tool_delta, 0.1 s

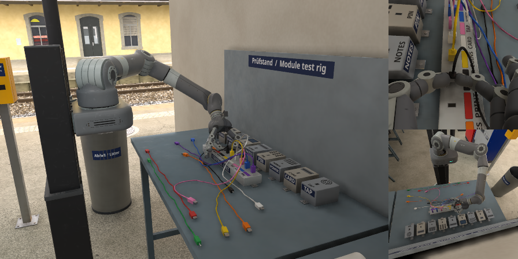R 138 497 1347, 20 66 -72, -95 -4 -30, 6, tips 0 -17 157, 30 94 177, 0 12 160, -30 95 177. Base. Camera 554, -1 28 96, 100 3 0

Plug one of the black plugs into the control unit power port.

R494500507500500500494t500521488i500500500m500467475r500500500 B500500500
